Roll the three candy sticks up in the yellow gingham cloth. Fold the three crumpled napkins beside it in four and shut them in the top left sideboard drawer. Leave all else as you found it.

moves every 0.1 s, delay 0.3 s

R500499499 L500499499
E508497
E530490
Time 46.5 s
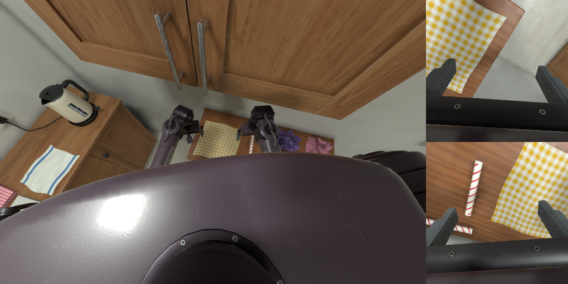C568 R546671325500600500401500484110e556620235 L469679330500600500401500484110e446621242 E491568

E561479
E593467
E621457
E640451
E649448
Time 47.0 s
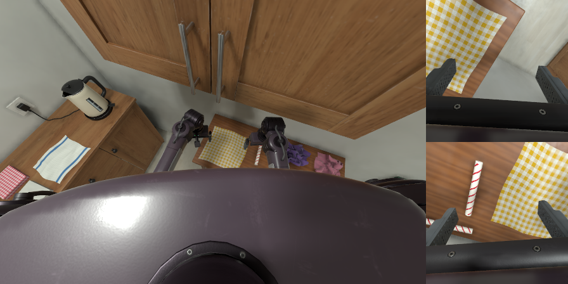C564 R564672312500600500400500506110e555621222 L490680333500600500400500506110e448622253 E504564

E646449
E632454
E607462
E575473
hold
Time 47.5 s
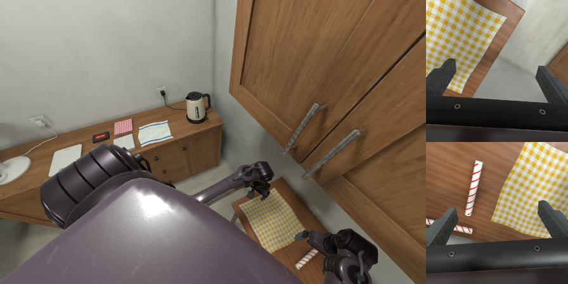C548 R599677241500600500433500574110e529626183 L560685308500600500433500574110e475627279 E548548

hold
hold
hold
hold
hold
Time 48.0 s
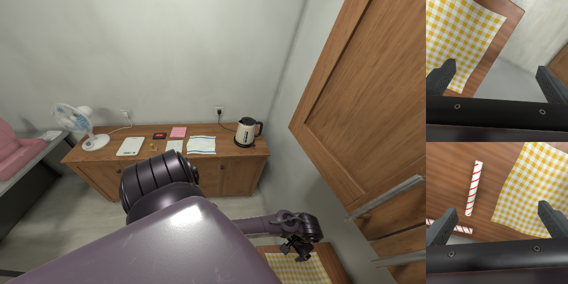C543 R598679214500600500454500589110e516628176 L578687288500600500454500589110e488628283 E563543

hold
E497500
E485501
E463501
E437502
E410502
E386502
E365503
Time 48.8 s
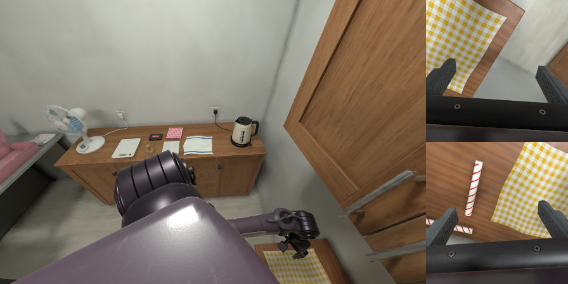C543 R599678220500600500449500586110e519628177 L575687293500600500449500586110e485628282 E560543

E348503
E336504
E329504
E328504
E332504
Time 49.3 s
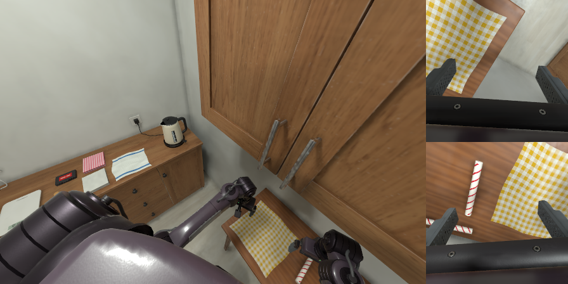C544 R581678288500600500405500531110e549627203 L515686327500600500405500532110e454628260 E518544

E341503
E355503
E374503
E397502
E423502
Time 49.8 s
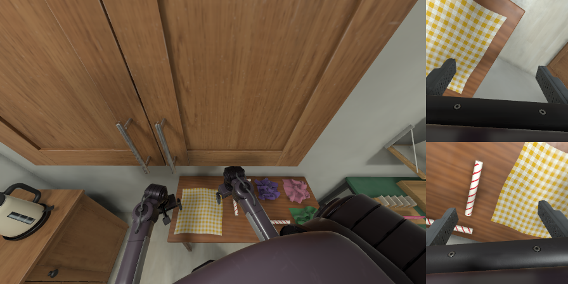C545 R503678330500600500418500443110e552627254 L432686302500600500417500443110e449628213 E466545

E451501
hold
hold
hold
hold
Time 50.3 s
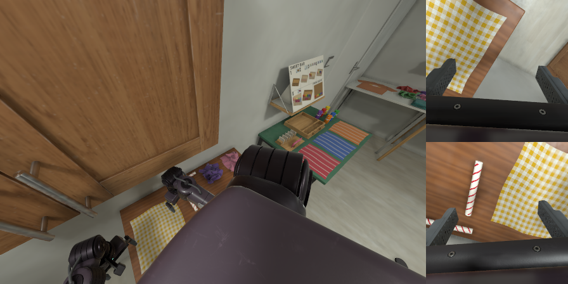C545 R457678321500600500453500412110e535627275 L407686263500600500453500412110e463627191 E438546

hold
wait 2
B499500496
B498501484
B497502468
B495503454
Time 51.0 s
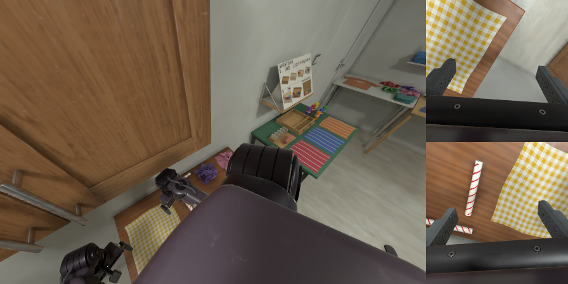C545 R455678320500600500455500411110e534627276 L407686261500600500455500411110e463627191 E437546

B493503443
B492504436
B492504432
B493504431
B493504436
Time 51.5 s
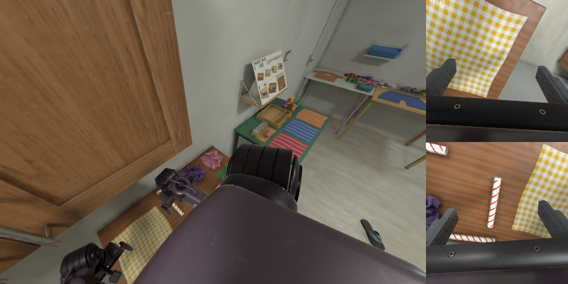C545 R455678320500600500455500411110e534627276 L407686261500600500455500411110e464627190 E437546

B494504444
B495503455
B496502468
B498501484
hold
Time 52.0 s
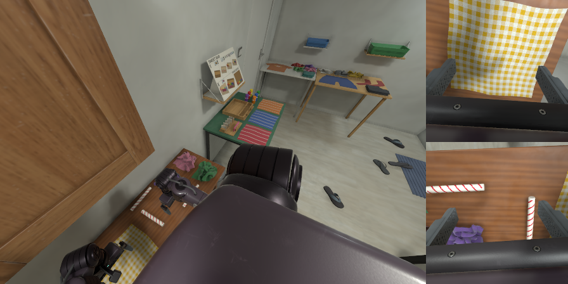C545 R455678320500600500455500411110e534627276 L406686261500600500455500411110e463627191 E437546

hold
hold
hold
hold
hold
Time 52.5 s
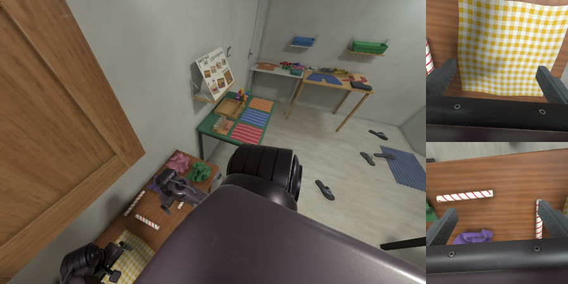C545 R455678320500600500455500411110e534627276 L407686261500600500455500411110e464627191 E437546

hold
L500500499
hold
hold
hold
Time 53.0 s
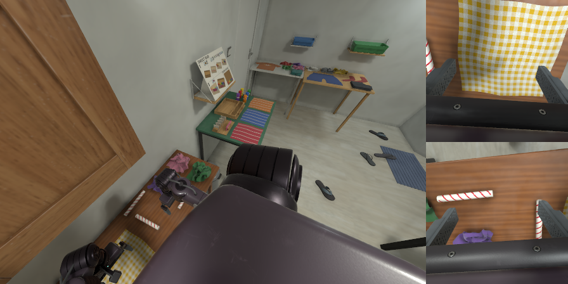C545 R455678320500600500455500411110e534627276 L406686261500600500455500411110e463627191 E437546

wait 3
E503501
E520507
E549516
E583528
E611537
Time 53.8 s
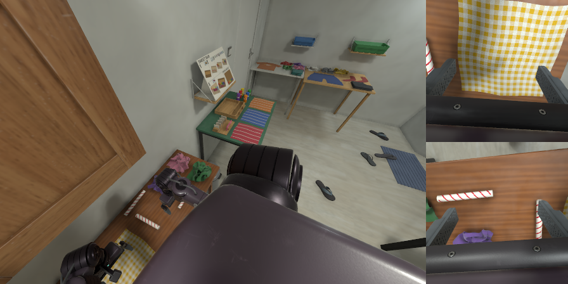C546 R457677321500600500453500412110e535627275 L407686263500600500453500412110e463627192 E438546

E627543
E629543
E615538
E587529
E551517
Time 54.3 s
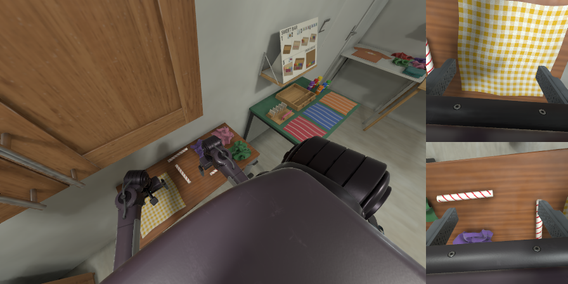C557 R512674332500600500413500451110e553623252 L439682310500600500413500451110e447624220 E471557

hold
hold
hold
hold
hold
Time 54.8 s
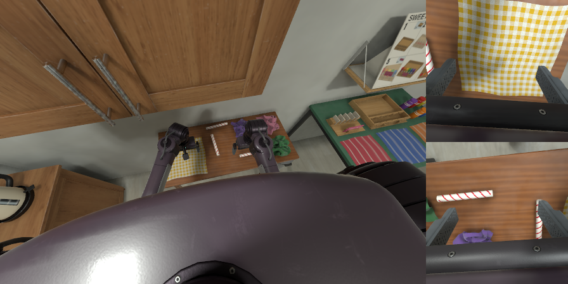C563 R541672326500600500402500479110e556622237 L464681326500600500402500479110e445622238 E488563

hold
B500501500
B502510500
B506524500
B509538500
B510545501
B509544501
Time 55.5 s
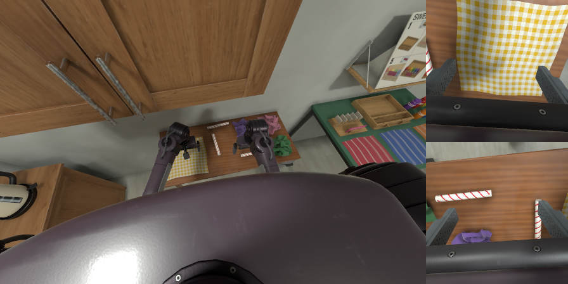C563 R540673326499600500402499480110e555622236 L464680327499600500402499480110e444622238 E488563

B508536500
B505522500
hold
hold
hold
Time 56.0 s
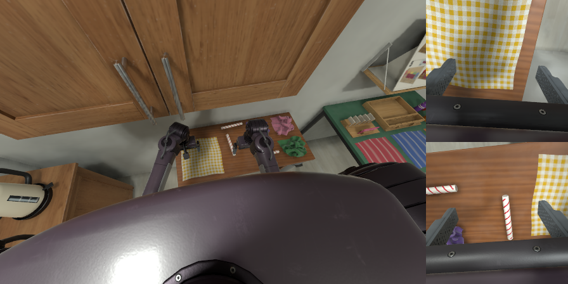C563 R543672326501600500402501480110e560622236 L467681326501600500402501480110e449622238 E489563

hold
hold
hold
hold
hold
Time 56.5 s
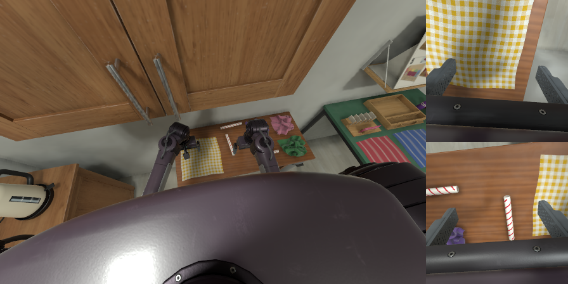C563 R541673326500600500402500480110e555622236 L464681326500600500402499480110e444622238 E488563

hold
hold
R500500499 L500499499
R499502499
R499505499e500506502 Le502506501
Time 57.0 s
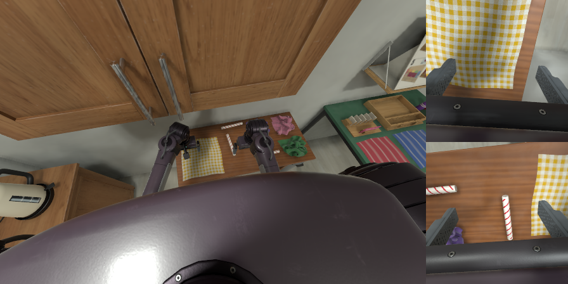C563 R541672326500600500402500480110e556622236 L465681327500600500402500480110e445622238 E488563

R499508499e500511502 Le503511501
R500511499e500514502 L500498499e503514501
R500513499e500515502 Le503515501
R500516499e500517502 L500499499e504517502
R500518499e500519502 Le505518502
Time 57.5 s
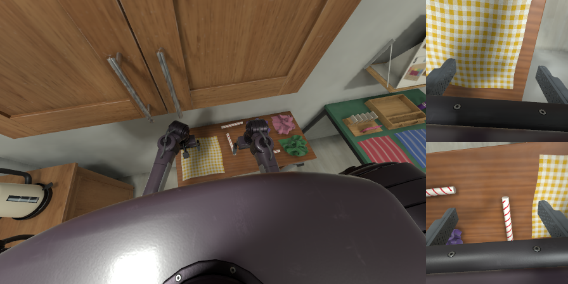C563 R541673326500600500402500480110e557622236 L465677327500600500402500480110e446622238 E488563

R500519499e499520502 Le505519503
R499519499e499520502 Le505519503
R499519499e500520502 Le504519503
R500519499e500520502 Le504519504
R500517499e500520502 Le505519504
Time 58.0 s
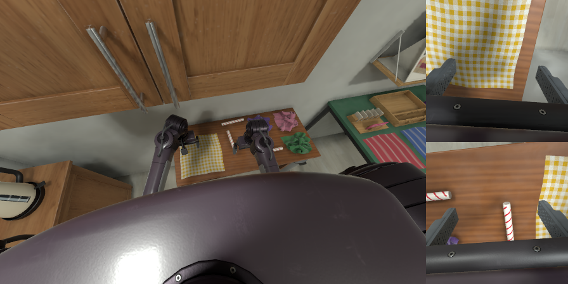C563 R541673326500600500402500480110e556622236 L465666327500600500402500480110e449622238 E488563

R500515499e500518502 L500500499e504517504
R500514499e500515502 Le503514504
R500512499e499512501 Le503511504
R499508499e499509501 L499500499
R499505499e500506502
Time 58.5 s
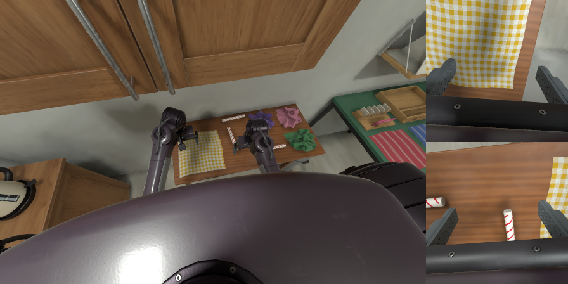C563 R541672326500600500402500480110e556622236 L465656327500600500402500480110e451622240 E488563

hold
hold
hold
R500500499500500500497
hold
hold
